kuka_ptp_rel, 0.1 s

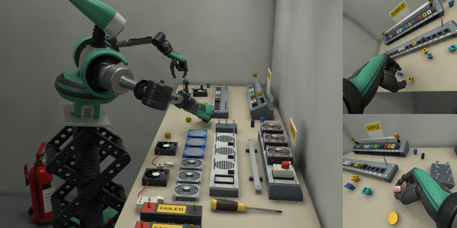R joints 89 66 -105 125 18 -38 132, 513 -106 885, 24 67 -70, 94 -33 0, 6, tips 14 30 124, 22 59 126, 7 45 63, -10 42 56, -22 42 51. L joints 96 71 -76 124 67 -76 50, 495 227 1010, 0 0 -100, -100 7 0, 20, tips 15 -23 124, 15 -72 125, 7 -44 74, -10 -40 66, -21 -39 60. Torso joints 227. Base. Camera -160 -1863 1509, 27 91 -31, 96 -28 -1

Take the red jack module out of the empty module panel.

R: GRIP(8.2)
R: SET_index({index_x 0.3, index_y 1.3, index_z -0.2})
L: GRIP(20.1)
